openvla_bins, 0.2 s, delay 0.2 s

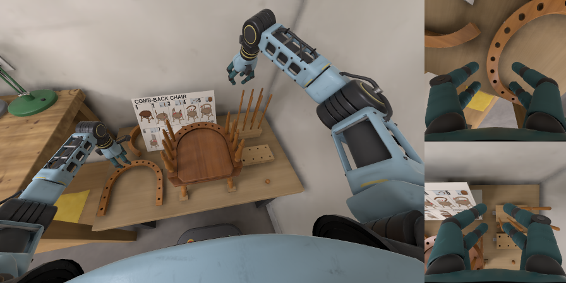R 111 -271 606, -8 18 98, 99 -14 10, 24, tips 19 -20 131, 19 20 131, -19 20 131, -19 -20 131. L -442 88 699, 0 58 81, 58 66 -47, 50, tips 19 33 131, 19 -33 131, -19 -33 131, -19 33 131. Base. Head -8 54. Camera 716, 0 -58 -81

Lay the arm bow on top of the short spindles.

128 128 128 128 128 128 55 128 128 128 128 128 128 128 128 128 128 128 128 127 133 135 128 128 128 113 128 128 128 128 128 128 128 128 128 128 128 128 128 128 128 128 128
